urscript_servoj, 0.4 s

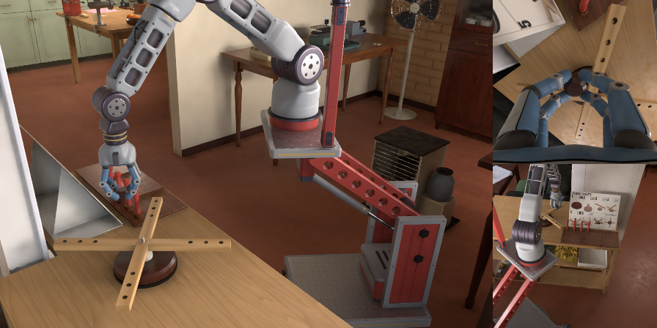R joints -32 48 94 -1 38 -155, 738 319 921, 0 0 -100, -99 -12 0, 9, tips 19 -12 146, 18 14 146, -18 15 146, -18 -15 146. Torso joints 510. Base. Camera 471 1413 1548, -6 -89 -45, -100 6 1
servoj([-0.5585, 0.8351, 1.6476, -0.0100, 0.6573, -2.6976])
rq_move(236)
set_thumb([0.019, -0.012, 0.146])
set_index([0.018, 0.014, 0.146])
set_middle([-0.018, 0.015, 0.146])
set_ring([-0.018, -0.015, 0.146])
set_torso([0.510])
set_base([0.000, 0.000, 0.0000])

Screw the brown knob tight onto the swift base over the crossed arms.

servoj([-0.7038, 0.8828, 1.6155, 0.0033, 0.6436, -2.8488])
rq_move(255)
set_thumb([0.018, -0.008, 0.145])
set_index([0.018, 0.009, 0.144])
set_middle([-0.018, 0.009, 0.144])
set_ring([-0.018, -0.009, 0.144])
set_base([0.000, 0.000, -0.0003])
